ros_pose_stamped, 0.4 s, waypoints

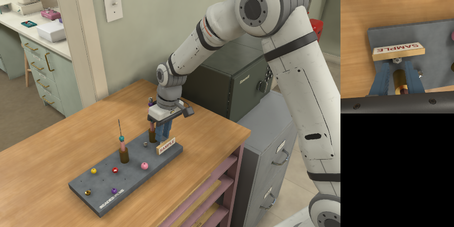R 582 121 64, 4 15 -99, -31 94 13, 24. Camera -66 443 688, 71 -38 -60, -49 -87 -2
pose: {position: {x: 0.5817, y: 0.1214, z: 0.0644}, orientation: {x: -0.155, y: 0.985, z: 0.071, w: 0.033}}
gripper: {position: 0.0239}

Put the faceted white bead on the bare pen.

pose: {position: {x: 0.5819, y: 0.1247, z: 0.0422}, orientation: {x: -0.155, y: 0.985, z: 0.071, w: 0.033}}
